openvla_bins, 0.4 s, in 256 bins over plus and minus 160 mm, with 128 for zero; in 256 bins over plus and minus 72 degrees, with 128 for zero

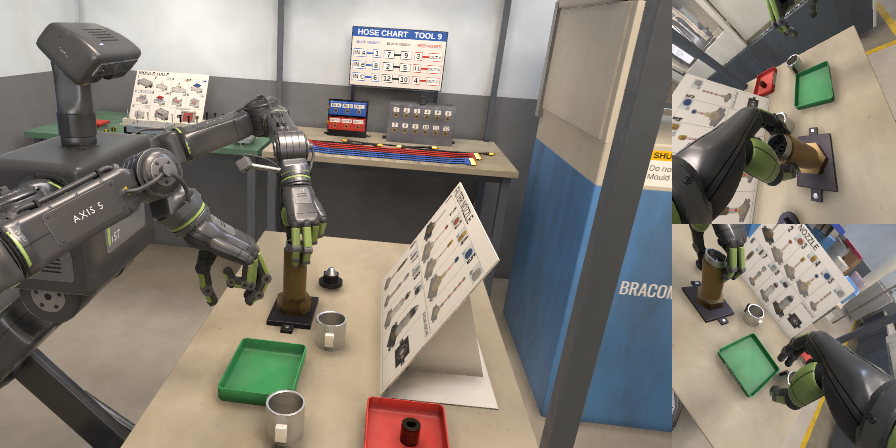R -159 109 818, -6 94 34, 95 -5 30, 39, tips 14 19 124, 24 74 125, 6 74 125, -10 40 66, -21 39 60. L -81 62 1081, -5 94 35, -34 -35 88, 42, tips 14 -18 124, 24 -75 125, 6 -74 125, -10 -42 56, -22 -42 51. Base. Camera 572, 6 -94 -35

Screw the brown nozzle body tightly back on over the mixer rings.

128 128 128 128 128 128 105 128 128 128 128 128 128 128 128 128 128 128 128 128 128 128 129 128 127 124 193 152 71 129 125 127 128 129 128 128 129 128 128 128 128 128 128 128 128 128 128
